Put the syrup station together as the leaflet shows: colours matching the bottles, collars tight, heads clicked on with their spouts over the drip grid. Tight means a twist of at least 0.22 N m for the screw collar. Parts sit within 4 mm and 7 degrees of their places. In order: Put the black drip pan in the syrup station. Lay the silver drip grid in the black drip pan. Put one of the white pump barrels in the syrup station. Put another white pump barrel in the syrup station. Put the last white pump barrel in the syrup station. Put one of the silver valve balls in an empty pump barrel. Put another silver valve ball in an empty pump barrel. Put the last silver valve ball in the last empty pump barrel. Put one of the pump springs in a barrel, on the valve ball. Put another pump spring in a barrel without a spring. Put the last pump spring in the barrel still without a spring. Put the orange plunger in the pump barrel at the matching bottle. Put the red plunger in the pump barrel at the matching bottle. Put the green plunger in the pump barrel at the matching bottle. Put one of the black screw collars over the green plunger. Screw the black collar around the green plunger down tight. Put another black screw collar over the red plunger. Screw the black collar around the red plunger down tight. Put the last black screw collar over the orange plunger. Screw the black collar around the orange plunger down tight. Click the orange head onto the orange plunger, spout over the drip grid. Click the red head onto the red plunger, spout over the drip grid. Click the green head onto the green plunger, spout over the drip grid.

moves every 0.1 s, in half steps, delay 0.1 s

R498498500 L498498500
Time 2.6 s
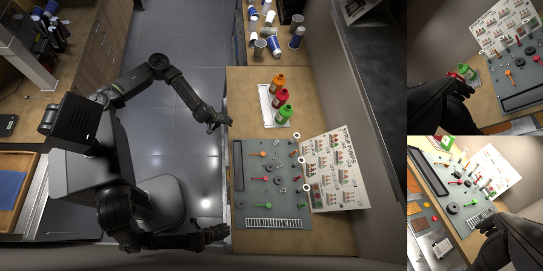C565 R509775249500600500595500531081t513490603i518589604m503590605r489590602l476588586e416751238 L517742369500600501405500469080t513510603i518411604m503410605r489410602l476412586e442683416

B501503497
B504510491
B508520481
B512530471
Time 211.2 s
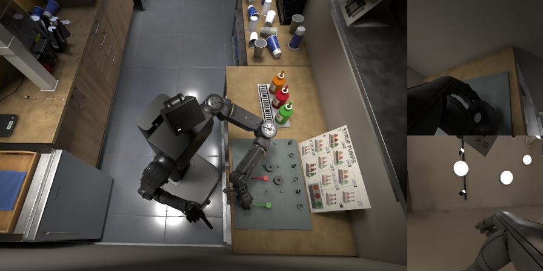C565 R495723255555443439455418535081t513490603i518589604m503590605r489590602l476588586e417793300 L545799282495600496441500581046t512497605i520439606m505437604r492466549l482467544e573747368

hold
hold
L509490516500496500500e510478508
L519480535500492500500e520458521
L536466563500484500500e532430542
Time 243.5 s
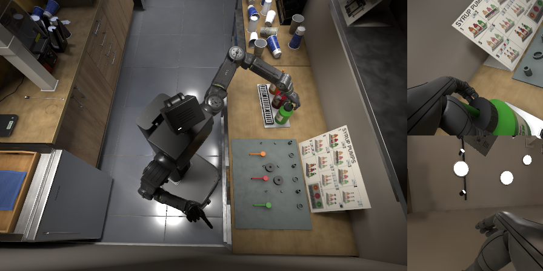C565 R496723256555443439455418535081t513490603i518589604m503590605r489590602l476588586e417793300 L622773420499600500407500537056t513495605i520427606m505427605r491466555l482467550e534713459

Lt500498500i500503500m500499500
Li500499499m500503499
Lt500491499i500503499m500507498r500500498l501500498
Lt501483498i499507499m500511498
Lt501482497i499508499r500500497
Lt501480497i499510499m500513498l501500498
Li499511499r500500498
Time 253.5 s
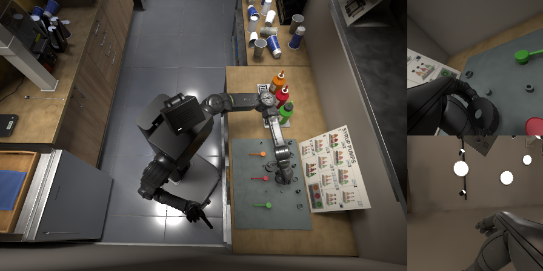C565 R496723255555443439455418535081t513490603i518589604m503590605r489590602l476588586e417793300 L603800316494600496441499581046t513493605i520434605m505434605r492467549l482467544e575743409

Lr500499499l500499499
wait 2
L502488519500494500500
L504476540500486500500e497478532
L509458573500476500500r500499499l500499500
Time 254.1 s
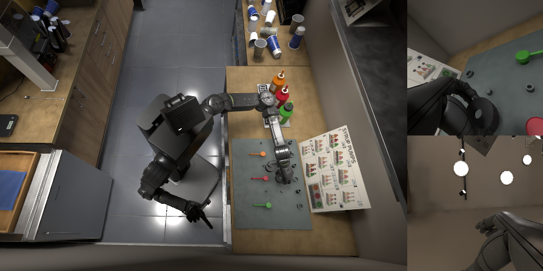C565 R496723255555443439455418535081t513490603i518589604m503590605r489590602l476588586e417793300 L603799317494600496440499580046t513493605i520434605m505434605r492466548l482466543e575743410

L512446597500466500500
L514438616502460500500
L515434620502458498500
L517432622504458501500
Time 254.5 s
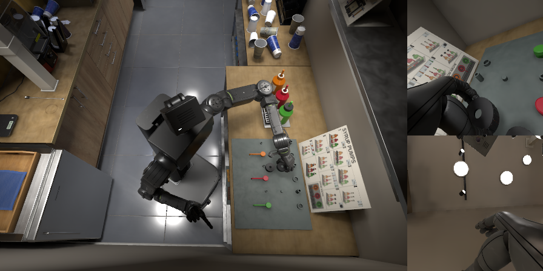C565 R496723256555443439455418535081t513490603i518589604m503590605r489590602l476588586e417793300 L605790334495600495425500566046t513493605i520434605m505434605r492465547l482465543e572737422

L517430622504458501500
L516430624504458501500
L516430624502458500500
L514432624502458500500
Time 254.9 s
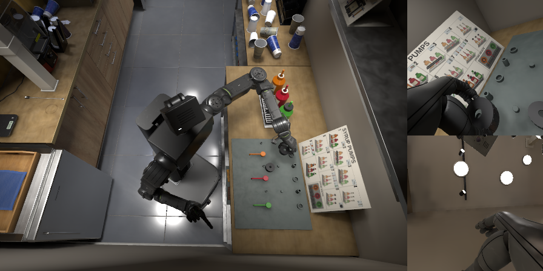C565 R496723255555443439455418535081t513490603i518589604m503590605r489590602l476588586e417793300 L608778355497600496411499546046t513493605i520434605m505434605r492465547l482465543e564728437

L516432624504458501500
L515432622504458501500
L517430622504456501500
L516430624502456500500
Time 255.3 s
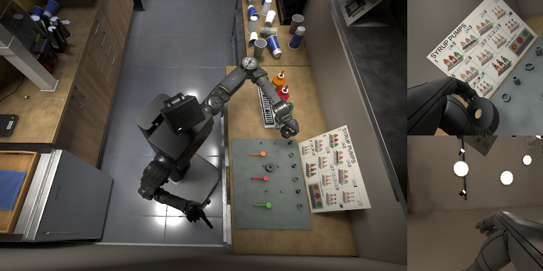C565 R496723256555443439455418535081t513490603i518589604m503590605r489590602l476588586e417793299 L611767376497600496403498522046t513493605i520434605m505434605r492465547l482465543e553720448

L516430624504456499500
L516430624504458499500e446480533
L516430624504458499500e451480526
L514432624502458500500e452470522
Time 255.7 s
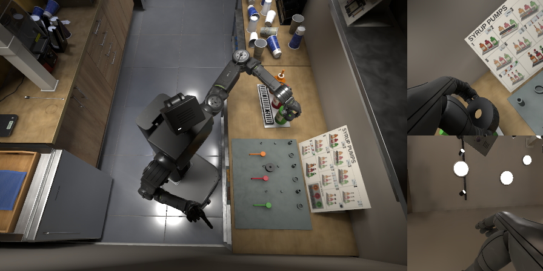C565 R496723256555443439455418535081t513490603i518589604m503590605r489590602l476588586e417793299 L614755397499600497400499497046t513493605i520434605m505434605r492465547l482465543e543715455

L516434624502456500500e455456517
L516442626504454501500e459442510
L516452626504454499500e463432502
L516474624504454499500e466426497
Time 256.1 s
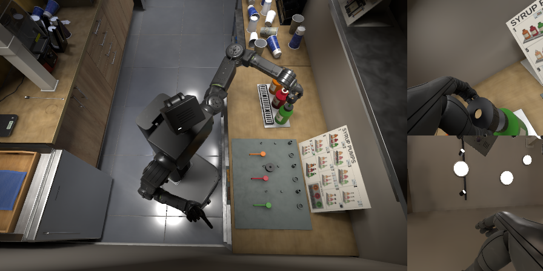C565 R496723256555443439455418535081t513490603i518589604m503590605r489590602l476588586e417793300 L617745419499600497404498471046t513493605i520434605m505434605r492465547l482465543e535709459

L517496622504452499500e475436493
L515526618504452499500
L513546609502454498500
L510552586502464498500
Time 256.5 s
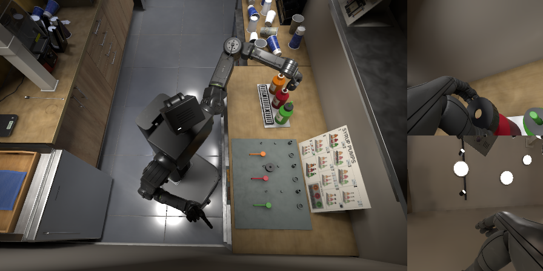C565 R495723256555443439455418535081t513490603i518589604m503590605r489590602l476588586e417793300 L620745440499600498416499445046t513493605i520434605m505434605r492465547l482465543e530698458

L507546561502474498500
L501530531
L499514512502494498500
L498502502
